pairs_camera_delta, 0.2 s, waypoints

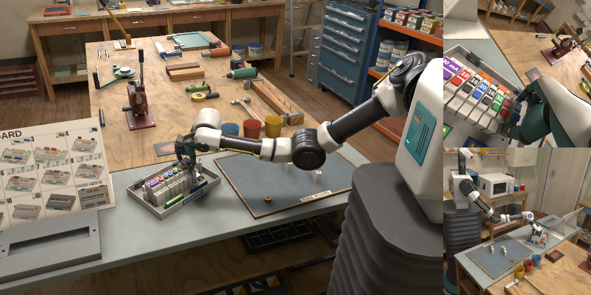R -124 54 1286, 1 84 54, -72 -37 59, 25, tips 15 19 124, 15 73 125, 7 45 63, -10 43 56, -22 42 51. Base. Camera 812, -1 -85 -53

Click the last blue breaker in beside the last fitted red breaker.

position x=+1 y=+11 z=+7 rotation rx=+0.0 ry=-0.1 rz=+0.1 grip=-15 thumb thumb_x=+1 thumb_y=+20 thumb_z=-4 index index_x=+3 index_y=-19 index_z=-5 middle middle_x=+0 middle_y=-1 middle_z=+0 ring ring_x=+0 ring_y=+0 ring_z=+0 little little_x=+0 little_y=+0 little_z=+0 | base forward=+0 left=+0 turn_left=+0.0
